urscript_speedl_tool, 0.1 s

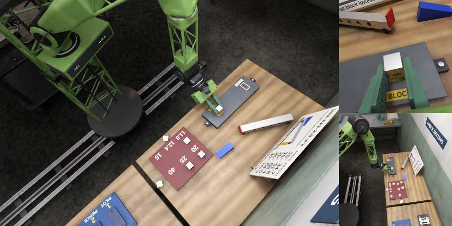R 106 891 428, 56 56 -61, -74 0 -67, 25. Base. Camera 931, -13 89 43, 99 14 0

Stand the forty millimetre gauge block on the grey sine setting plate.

speedl(in_tool([0.000, 0.000, 0.000, 0.00, 0.00, 0.00]), a=5)
rq_move(161)
set_base([0.000, 0.000, 0.00])
